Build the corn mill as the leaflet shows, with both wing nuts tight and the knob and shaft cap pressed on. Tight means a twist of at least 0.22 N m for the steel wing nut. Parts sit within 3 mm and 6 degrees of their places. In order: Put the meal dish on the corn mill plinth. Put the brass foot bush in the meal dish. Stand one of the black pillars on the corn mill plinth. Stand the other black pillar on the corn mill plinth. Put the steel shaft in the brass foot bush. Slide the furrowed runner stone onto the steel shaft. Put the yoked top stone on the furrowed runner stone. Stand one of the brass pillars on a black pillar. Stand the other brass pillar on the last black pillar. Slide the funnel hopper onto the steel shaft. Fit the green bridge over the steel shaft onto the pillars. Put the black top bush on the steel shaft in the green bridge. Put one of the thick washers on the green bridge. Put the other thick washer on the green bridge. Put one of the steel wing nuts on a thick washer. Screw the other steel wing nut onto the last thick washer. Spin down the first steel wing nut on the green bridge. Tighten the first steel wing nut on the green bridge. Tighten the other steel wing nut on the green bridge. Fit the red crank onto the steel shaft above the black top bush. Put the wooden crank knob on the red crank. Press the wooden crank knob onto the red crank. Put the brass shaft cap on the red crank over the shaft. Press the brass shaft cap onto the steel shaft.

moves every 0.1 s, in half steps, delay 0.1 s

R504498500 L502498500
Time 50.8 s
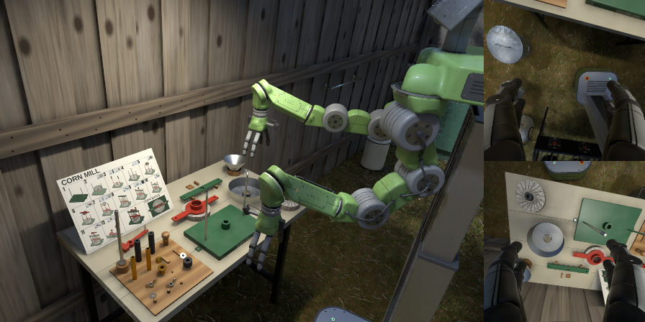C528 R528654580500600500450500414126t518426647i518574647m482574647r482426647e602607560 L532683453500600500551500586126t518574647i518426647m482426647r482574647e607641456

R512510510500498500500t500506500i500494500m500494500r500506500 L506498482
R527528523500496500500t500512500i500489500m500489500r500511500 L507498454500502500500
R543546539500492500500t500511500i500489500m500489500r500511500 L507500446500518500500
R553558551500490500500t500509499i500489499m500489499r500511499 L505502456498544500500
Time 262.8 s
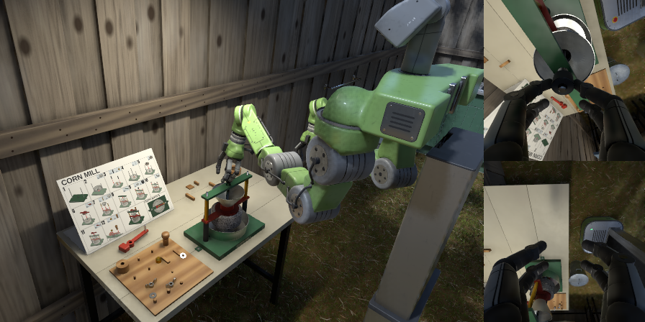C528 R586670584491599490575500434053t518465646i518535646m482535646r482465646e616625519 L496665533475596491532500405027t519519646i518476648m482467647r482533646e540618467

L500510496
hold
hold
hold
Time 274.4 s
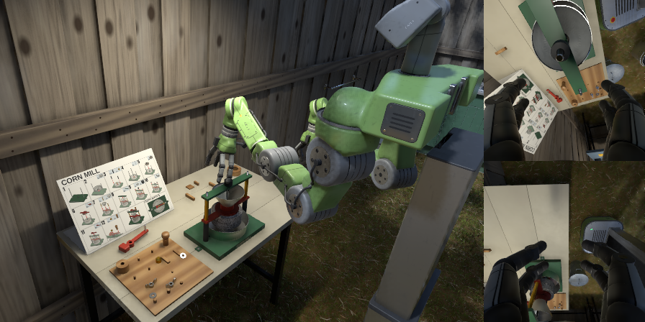C528 R586670584491599489575500434053t518465646i518535646m482535646r482465646e616624519 L486657527477597489541499409113t519563647i518434647m482434647r482566647e534613466

L434534421502474500500t500495500i500511500m500510500r500489500
L448550417502474500500t500495500i500512500m500512500r500488500
L458558417500474500500t500495500i500512500m500512500r500488500
L464564419500474500500t500494500i500512497m500511498r500488497
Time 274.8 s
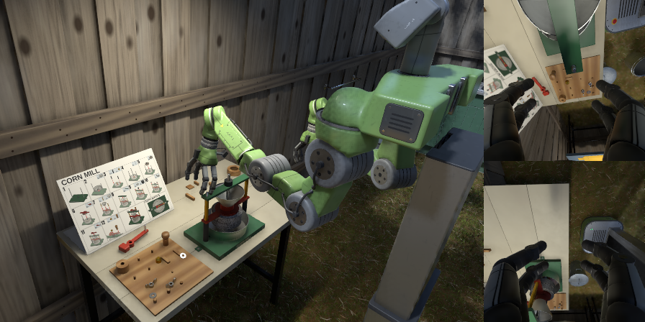C528 R586670584491599489575500434053t518465646i518535646m482535646r482465646e616624519 L472664511480597486558500418093t519556647i518447647m482446647r482553647e529618457

L466566419500474500500t500493500i500512491m500512492r500488491
L466568419500476500500t500492500i500513486m500512487r500487486
L466566419502476500500t500491497i500511487m500512486r500489487
L466566419502476500500t500491493i500511492m500511491r500490492
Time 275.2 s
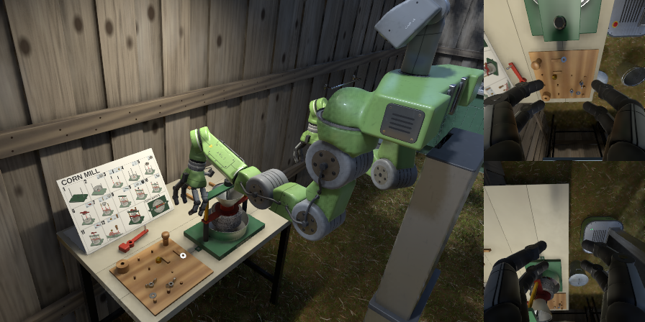C528 R586670584491599489575500434053t518465646i518535646m482535646r482465646e616624519 L464679493484597483572500431069t519548647i518463639m482463640r482537639e527626448

L466566419500476500500t500491490i500508497m500509496r500492497
L466566419500476500500t500489487i500503499m500503499r500497499
L466566419502476500500t500489490i500503499m500503499r500497499
L468566419502476500500t500491494
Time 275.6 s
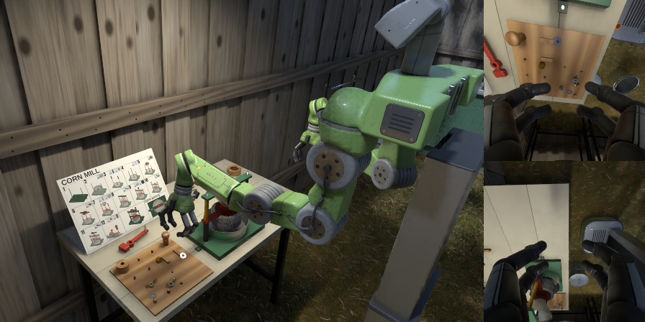C528 R586670584491599490575500434053t518465646i518535646m482535646r482465646e616624519 L456693476488597481584500445046t519535637i518474631m482473631r482527631e525632441

L466566421500476502500t500493498i500502500m500502500r500498500
L466566419500476502500t500503503i500505498m500505498r500495498
L466564421502476500500t500507502i500501500m500501500r500499500
L468564421502476500500t500500499
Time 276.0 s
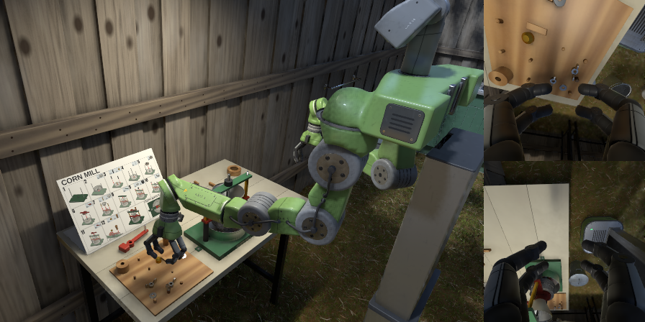C528 R586670584491599490575500434053t518465646i518535646m482535646r482465646e616624519 L449708459492598480592500461035t519526631i518476630m482476630r482524630e522637435

L468560425500478502500t500495498i500498501
L477548441500482502500
L483532460500488502500
L494514480500494502500
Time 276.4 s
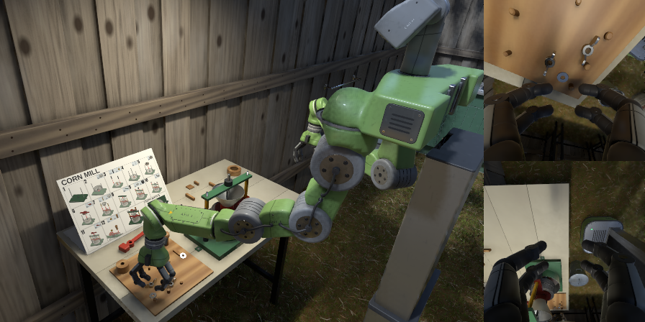C528 R586670584491599490575500434053t518465646i518535646m482535646r482465646e616624519 L443721443496598480597499477034t519526631i518476630m482476630r482524630e515639431

hold
L502496500
hold
hold
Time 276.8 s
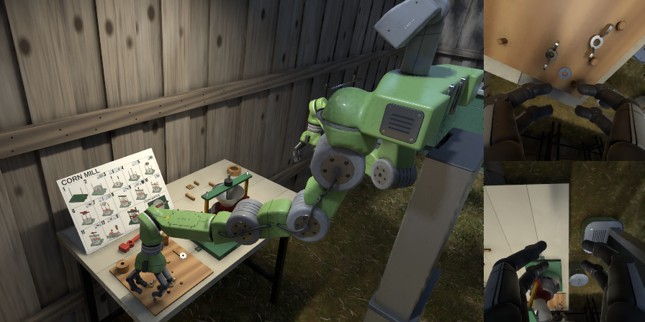C528 R586670584491599490575500434053t518465646i518535646m482535646r482465646e616624519 L441723441496598480598500480034t519525631i518476630m482476630r482524630e514639430

hold
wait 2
L502500502
hold
L502498500
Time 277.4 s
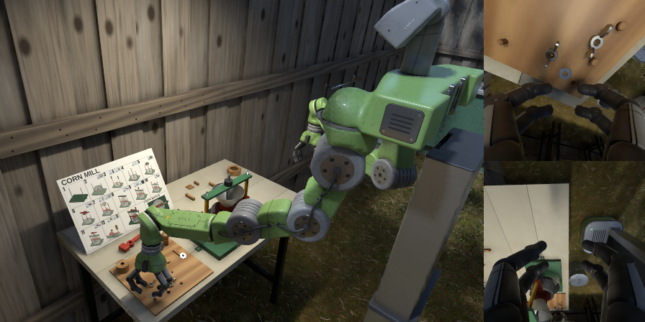C528 R586670584491599490575500434053t518465646i518535646m482535646r482465646e616624519 L441723441496598479598500480034t519525631i518476630m482476630r482524630e514639430

hold
hold
L504516498
L504532498
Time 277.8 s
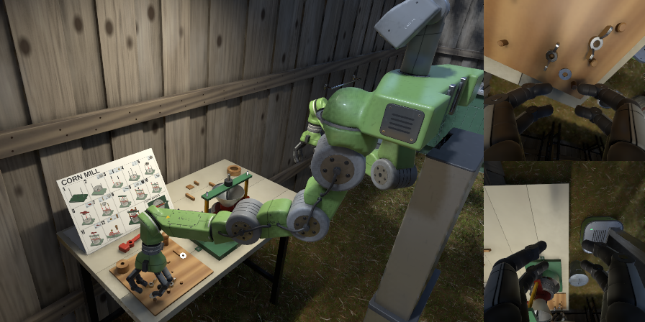C528 R586670584491599490575500434053t518465646i518535646m482535646r482465646e616624519 L441723441496598479598500480034t519525631i518476630m482476630r482524630e514639430

L504534498
L504530500502500500500
L502526500
L502518498
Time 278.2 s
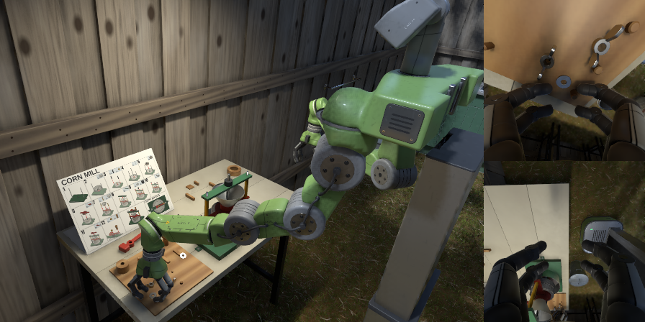C528 R586670584491599490575500434053t518465646i518535646m482535646r482465646e616624519 L442730441496598480598499480034t519525631i518476630m482476630r482524630e512640431

L502508498
hold
hold
Lt500494500i500505500m500505500r500495500
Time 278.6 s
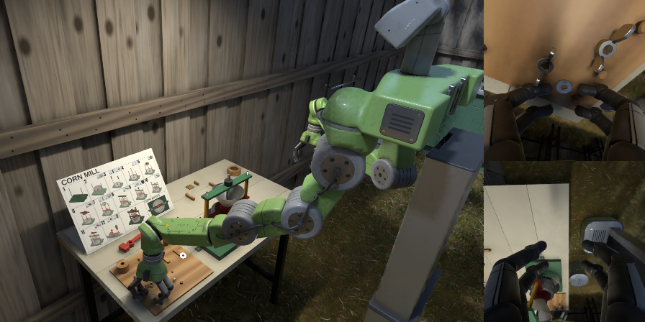C528 R586670584491599490575500434053t518465646i518535646m482535646r482465646e616624519 L442733441496598480598500480033t519525631i518476630m482476630r482524630e512640431

Lt500489500i500510500m500510500r500490500
Lt500498499i500503499m500503499r500497499
Lt500497498i500506497m500506497r500494497
L502500500t500496497i500508496m500508496r500492496
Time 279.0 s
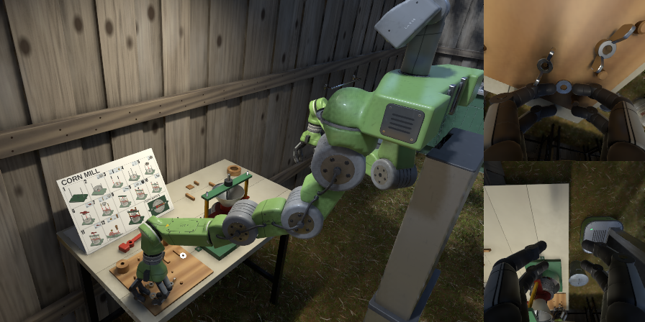C528 R586670584491599490575500434053t518465646i518535646m482535646r482465646e616624519 L442733441496598480598500480019t519517630i518482630m482482630r482518630e512640431

hold
hold
Lt500497499i500505499m500501501r500499501
Lt500498500i500503500m500497503r500503503
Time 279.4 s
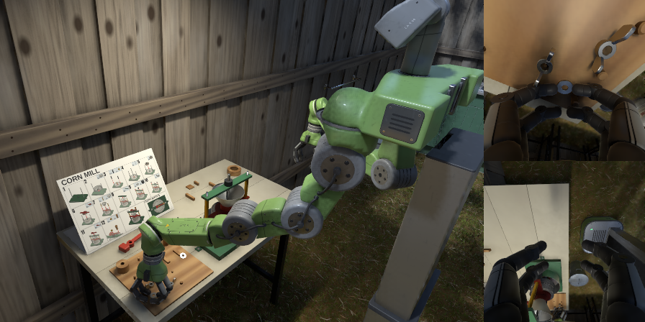C528 R586670584491599490575500434053t518465646i518535646m482535646r482465646e616624519 L442733441496598480598500480018t519517629i518483629m482489627r482511627e512640431

Lm500496502r500504502
Li500504499m500498501r500502501
Lt500497499i500505498
L502494498m500502499r500498499
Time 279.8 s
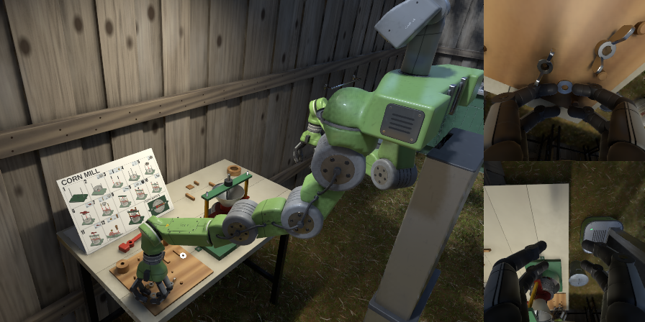C528 R586670584491599490575500434053t518465646i518535646m482535646r482465646e616624519 L442733442496598480598500480018t519517630i518483630m482487629r482513629e512640431

L502482498t500496498i500506496m500503498r500497498
L502476498t500498499i500504498m500499500r500501500
L500476498i500503499
L500484498i500503499
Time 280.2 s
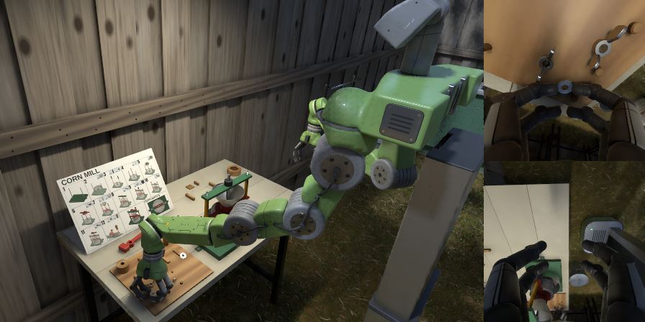C528 R586670584491599490575500434053t518465646i518535646m482535646r482465646e616624519 L442730441496598480598500480018t519517630i518483629m482488628r482511627e513640430

Le506512500
L502496500t500496499i500505498m500502500r500498500
hold
hold
